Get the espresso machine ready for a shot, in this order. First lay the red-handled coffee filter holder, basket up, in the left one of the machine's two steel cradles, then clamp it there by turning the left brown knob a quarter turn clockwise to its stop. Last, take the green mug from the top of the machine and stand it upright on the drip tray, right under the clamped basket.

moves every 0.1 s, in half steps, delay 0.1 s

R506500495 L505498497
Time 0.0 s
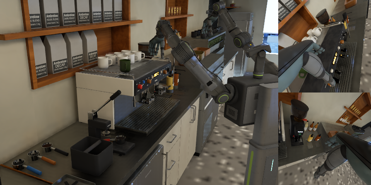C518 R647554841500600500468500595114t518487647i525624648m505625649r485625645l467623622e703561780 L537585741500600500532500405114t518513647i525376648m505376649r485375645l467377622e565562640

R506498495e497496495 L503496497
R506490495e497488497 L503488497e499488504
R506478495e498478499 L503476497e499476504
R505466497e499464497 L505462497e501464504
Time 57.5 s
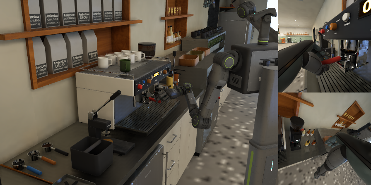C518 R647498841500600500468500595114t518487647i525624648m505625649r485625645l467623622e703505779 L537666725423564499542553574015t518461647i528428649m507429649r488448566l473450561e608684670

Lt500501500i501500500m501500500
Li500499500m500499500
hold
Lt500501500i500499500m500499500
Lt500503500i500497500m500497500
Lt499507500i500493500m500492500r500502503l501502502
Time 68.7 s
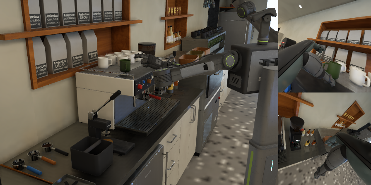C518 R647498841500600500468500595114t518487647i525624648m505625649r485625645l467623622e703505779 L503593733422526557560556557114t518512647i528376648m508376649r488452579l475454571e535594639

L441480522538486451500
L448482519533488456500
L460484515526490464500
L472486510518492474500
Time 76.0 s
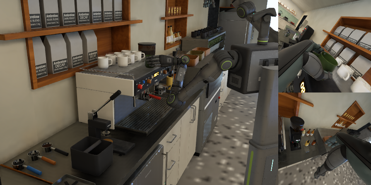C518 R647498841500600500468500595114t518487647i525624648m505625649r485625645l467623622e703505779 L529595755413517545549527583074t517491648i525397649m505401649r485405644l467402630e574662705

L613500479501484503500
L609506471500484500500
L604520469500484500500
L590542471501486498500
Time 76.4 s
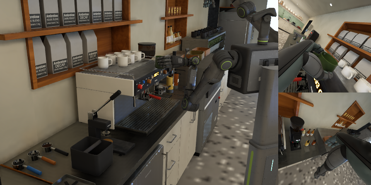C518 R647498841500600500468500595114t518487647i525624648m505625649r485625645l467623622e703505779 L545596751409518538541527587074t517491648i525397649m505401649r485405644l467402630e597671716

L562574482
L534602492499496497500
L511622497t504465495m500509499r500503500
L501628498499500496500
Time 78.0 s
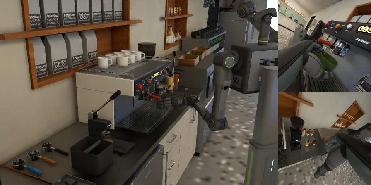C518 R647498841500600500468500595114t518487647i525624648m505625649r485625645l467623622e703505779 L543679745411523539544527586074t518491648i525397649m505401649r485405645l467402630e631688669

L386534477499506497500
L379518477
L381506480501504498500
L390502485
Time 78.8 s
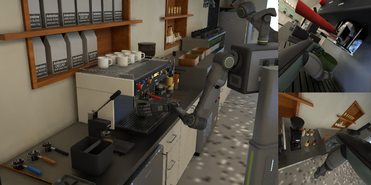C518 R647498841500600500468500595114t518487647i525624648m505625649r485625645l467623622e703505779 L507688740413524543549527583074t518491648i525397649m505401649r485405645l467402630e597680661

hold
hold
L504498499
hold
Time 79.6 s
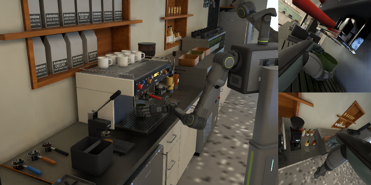C518 R647498841500600500468500595114t518487647i525624648m505625649r485625645l467623622e703505779 L507689741413524543549527583075t519491648i525396649m505401649r485405645l467402630e597680662

Ll500499500
Lt499500500m500499500r500499500l500498500
L503498499t499500500i500499500m500499500r500498500l500498500
Lt500503500i500497500m500496500r500496500l500496500
Lt499507500i500493500m500491500r500490500l500491499
Lt499510499i500491500m500489500r500484500l500486497
Lt499506499i500495500m500492500
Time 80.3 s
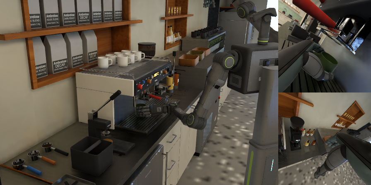C518 R647498841500600500468500595114t518487647i525624648m505625649r485625645l467623622e703505779 L507689741413524543549527583086t519497648i525391649m505394649r485399645l467396630e597680662

Lt500502500i500499500
hold
L508496496t500501500i500499500m500498500r500498500l500498499
L523494486t500505500i500496500m500495500r500495500l500496498
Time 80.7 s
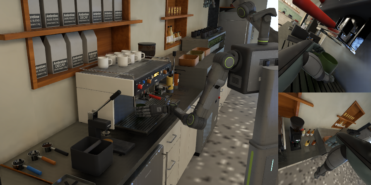C518 R647498841500600500468500595114t518487647i525624648m505625649r485625645l467623622e703505779 L507689741413524543549527583098t518502648i525386649m505386649r485386645l467385627e597680662

L543492476t500508500i500496501m500492500r500492500l500494497
L561490466t500508499i500494500m500492500r500492500l500494497
L573488460i500495499
L586490453
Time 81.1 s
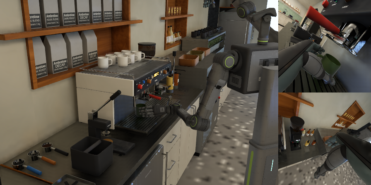C518 R647498841500600500468500595114t518487647i525624648m505625649r485625645l467623622e703505779 L516688736413525543549527583114t518511647i525378649m504377649r485376645l467378623e605682656

L595488450i500498500
L601488450
L598488453
L581490460
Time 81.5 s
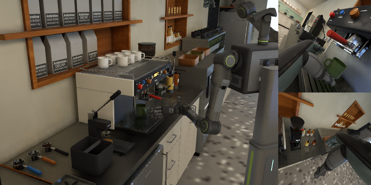C518 R647498841500600500468500595114t518487647i525624648m505625649r485625645l467623622e703505779 L533686727413525543549527583114t518512647i525376649m504377649r485376645l467378623e623684648

L559492470
L533494483
hold
hold
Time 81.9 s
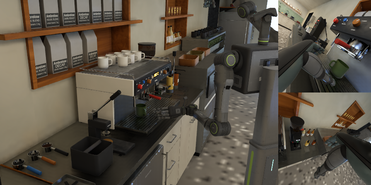C518 R647498841500600500468500595114t518487647i525624648m505625649r485625645l467623622e703505779 L540685723413524543549527583114t518512647i525376649m504377649r485376645l467378623e632684645

hold
L503498499
hold
hold
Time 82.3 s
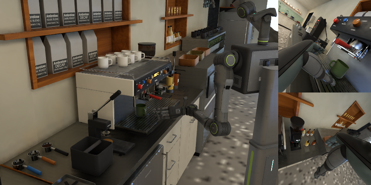C518 R647498841500600500468500595114t518487647i525624648m505625649r485625645l467623622e703505779 L540686723413524543549527583114t518512647i525376649m504377649r485376645l467378623e632684645

L504498499
hold
hold
L502498501
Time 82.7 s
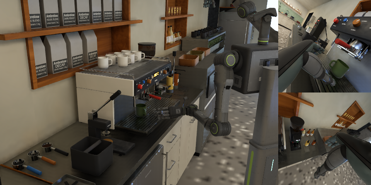C518 R647498841500600500468500595114t518487647i525624648m505625649r485625645l467623622e703505779 L540686723413524543549527583114t518512647i525376649m504377649r485376645l467378623e632684645

hold
hold
hold
hold
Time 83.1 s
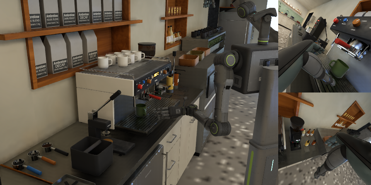C518 R647498841500600500468500595114t518487647i525624648m505625649r485625645l467623622e703505779 L540686723413524543549527583114t518512647i525376649m504377649r485376645l467378623e632685645

done
